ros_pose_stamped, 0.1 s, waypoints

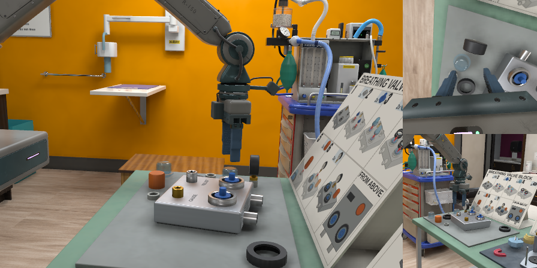R 640 113 84, 0 0 -100, 29 -96 0, 54. Base. Camera 642 -716 290, -8 98 -20, 100 9 3
pose: {position: {x: 0.6399, y: 0.1131, z: 0.0843}, orientation: {x: 0.989, y: 0.148, z: 0.000, w: 0.000}}
gripper: {position: 0.0544}
base: {forward: 0.0000, left: 0.0000, turn_left: 0.000}

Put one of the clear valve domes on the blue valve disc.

pose: {position: {x: 0.6394, y: 0.1317, z: 0.0735}, orientation: {x: 0.988, y: 0.151, z: 0.000, w: 0.001}}
